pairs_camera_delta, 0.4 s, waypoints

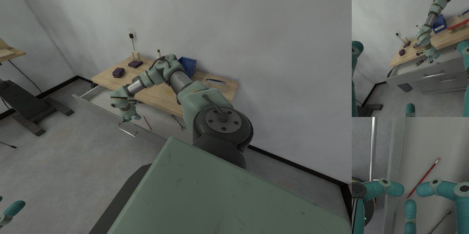R -283 5 789, -4 41 91, 74 -60 30, 20, tips 0 -18 133, 16 9 132, -16 9 133. L -383 159 227, 15 -71 69, 99 16 -5, 142, tips 0 82 147, 71 -41 147, -71 -41 147. Camera 748, 0 -64 -76

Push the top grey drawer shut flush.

R: position x=-77 y=+69 z=-34 rotation rx=+9.5 ry=-2.3 rz=-10.9 grip=-1 thumb thumb_x=+0 thumb_y=+1 thumb_z=+0 index index_x=+0 index_y=+1 index_z=+0 middle middle_x=+1 middle_y=-1 middle_z=+0 | L: position x=+0 y=+0 z=-1 rotation rx=+0.1 ry=-0.1 rz=+0.0
